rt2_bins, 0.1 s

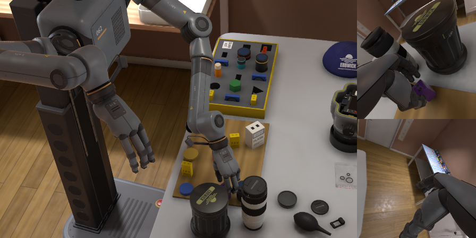R 421 -477 600, -1 0 -100, 87 -50 -1, 96, tips 17 -13 122, 29 106 123, 6 107 125, -18 107 121. L 526 -115 81, 0 0 -100, -75 66 0, 42, tips 17 -18 123, 26 -77 125, 6 -77 124, -13 -40 66. Base. Camera 894 -1243 1517, -30 66 -69, 93 35 -7

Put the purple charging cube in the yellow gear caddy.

0 128 128 128 128 128 128 0 128 128 128 128 128 128 128 128 128 128 128 128 128 128 125 128 128 128 156 128 128 128 128 128 128 128 128 128 128 128 128 128 128 128
